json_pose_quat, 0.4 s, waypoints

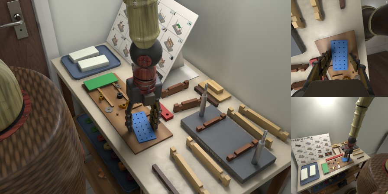R 414 112 33, -1 8 -100, -100 8 2, 65. Camera 140 -510 732, 32 69 -66, 91 -42 0
{"arm": {"position": [0.414, 0.112, 0.033], "rotation": [0.025, -0.676, 0.736, 0.034], "gripper": 0.065}}

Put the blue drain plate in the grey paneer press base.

{"arm": {"position": [0.414, 0.113, 0.033], "gripper": 0.049}}
